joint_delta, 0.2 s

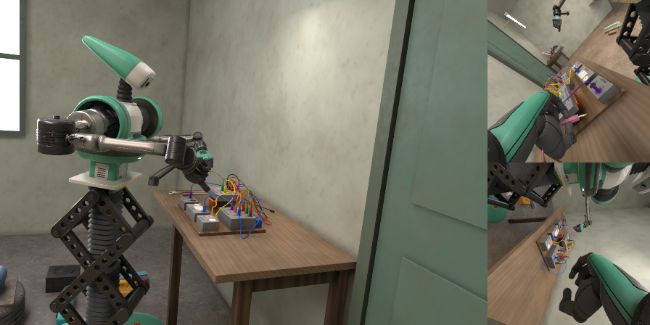R joints -37 87 39 97 -32 73 43, 437 -347 260, 61 40 -68, -46 88 11, 10, tips 17 30 106, 17 65 108, 6 43 74, -10 40 66, -21 39 60. L joints -47 50 52 116 112 -76 -80, 296 397 141, 21 -14 -97, -38 90 -21, 0, tips 18 -36 105, 19 -56 107, 7 -46 62, -10 -43 55, -22 -42 51. Torso joints 310. Base. Camera 629 -1524 545, -7 98 -16, 99 9 9

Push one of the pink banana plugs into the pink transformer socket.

R499501499500501499499501t500499500i500500499m500500500r500500499l500500500 L543469499548501529400501t503479486i505521484m500500500r500500500l501501500
